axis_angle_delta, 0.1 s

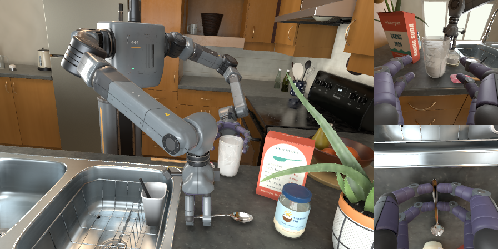R 793 -236 909, 6 6 -100, -71 70 0, 7, tips 22 -14 156, 22 12 156, -22 11 156, -22 -11 156. L 627 81 990, 66 -73 -15, -74 -67 0, 108, tips 22 64 176, 22 -63 176, -22 -64 176, -22 63 176. Camera 1182 -657 1394, -69 63 -34, 66 75 6

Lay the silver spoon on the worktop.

right position: 0.0 0.0 -0.2; rotation: -0.76 0.65 0.02 0.4; gripper: 0.0; thumb: 0.0 0.3 -0.2; index: 0.0 -0.5 -0.3; middle: 0.0 -0.3 -0.1; ring: 0.0 0.4 -0.2
left position: -1.5 1.6 1.1; rotation: -0.44 -0.30 -0.85 0.2; gripper: 10.8; thumb: 0.0 0.0 0.0; index: 0.0 -0.1 0.0; middle: 0.0 0.0 0.0; ring: 0.0 0.0 0.0
